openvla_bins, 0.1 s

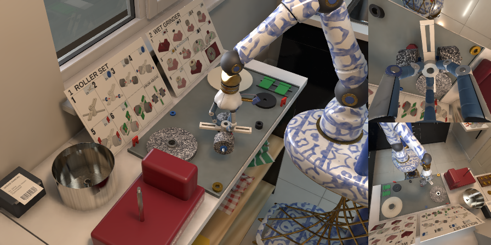R 145 2 1415, -1 74 67, -65 50 -57, 27, tips 0 -20 145, 21 11 146, -18 12 145. Base. Camera 1961, 1 -74 -67

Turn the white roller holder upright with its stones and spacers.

127 117 136 128 132 132 22 128 128 128 128 128 128 128 128 128 128 128 128
